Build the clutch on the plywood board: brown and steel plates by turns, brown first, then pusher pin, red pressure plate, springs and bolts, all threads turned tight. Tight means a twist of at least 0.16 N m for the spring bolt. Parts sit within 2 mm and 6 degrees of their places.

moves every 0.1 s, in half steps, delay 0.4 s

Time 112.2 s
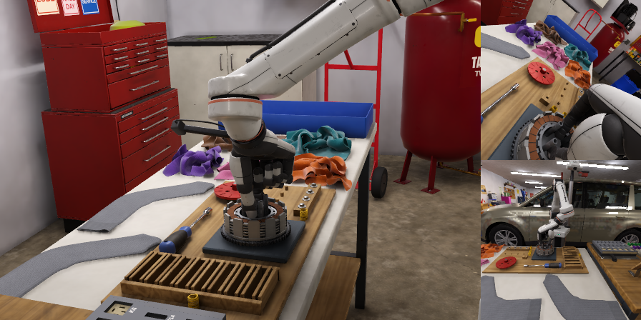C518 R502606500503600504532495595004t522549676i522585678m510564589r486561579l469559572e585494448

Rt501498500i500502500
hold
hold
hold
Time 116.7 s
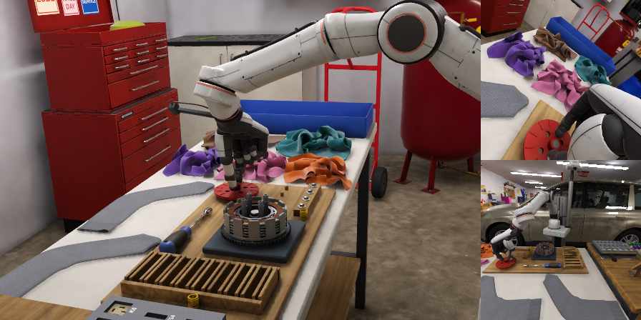C518 R492614564501600501534498594011t521543677i523589678m508562605r486557594l469556584e570520478

R503502499t501505500i500497500
hold
Rt500505500i500497500
Rt500505500i499502500
Rt500505500
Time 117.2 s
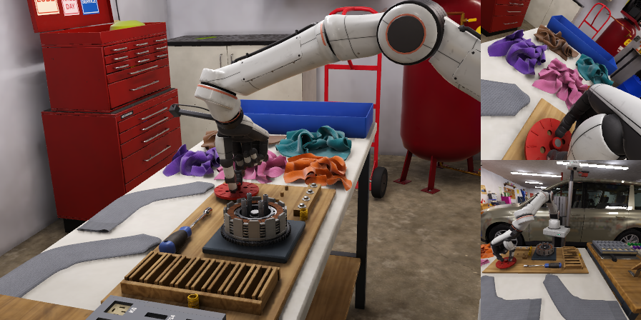C518 R492615564500600501534499594011t521543676i523589678m508562605r486557594l469556584e570520478

Rt500505499i500495499l501500500
Rt501514495i501485496m501500496r500501497l501500497
Rt502522492i503477493r500500496l501501496
Rt503524491i504477491m500500495r500500496
R504504500t503525492i504477492m500500495r500500496l501501496
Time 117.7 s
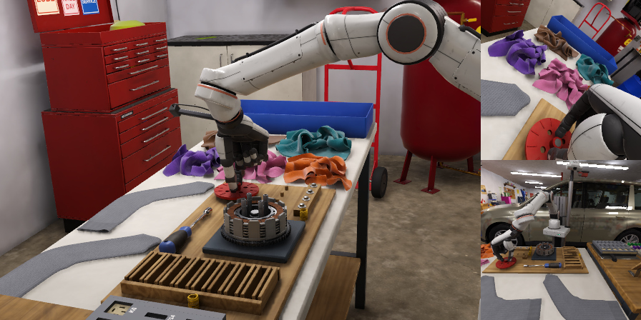C518 R492615563500600501534499594007t521548677i522589678m508562605r486557594l469556584e570520478

Rt503524492r500500496
Rm500500496r500501496l500501497
R503502499m500500496r500501496l500501497
R503500499
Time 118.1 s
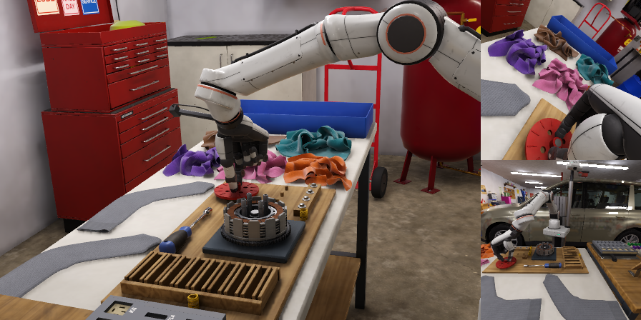C518 R492615564500600501534499594004t521549676i523585677m509562600r486557589l470557580e570520478

R503492499m500500496r499501496l500501497
R503484499
R503468499m500501496r499501497l500501498
R503450499
